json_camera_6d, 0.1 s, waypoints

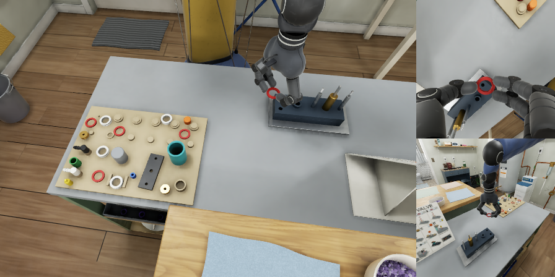R 185 -130 692, 2 48 88, -52 -74 42, 27, tips 0 -27 159, 15 23 160, -15 23 160. Base. Camera 704, -2 -48 -88
{"arm": {"position": [0.185, -0.130, 0.692], "rotation": [-0.853, 0.467, -0.233, -0.522, -0.742, 0.420], "gripper": 0.027, "thumb": [0.000, -0.027, 0.159], "index": [0.015, 0.023, 0.160], "middle": [-0.015, 0.023, 0.160]}, "base": [0.000, 0.000, 0.000]}

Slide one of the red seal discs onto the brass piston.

{"arm": {"position": [0.265, -0.149, 0.678], "rotation": [-0.966, 0.235, -0.103, -0.256, -0.842, 0.475], "gripper": 0.013, "thumb": [0.000, -0.022, 0.157], "index": [0.015, 0.020, 0.159], "middle": [-0.015, 0.020, 0.159]}, "base": [0.000, 0.000, 0.000]}
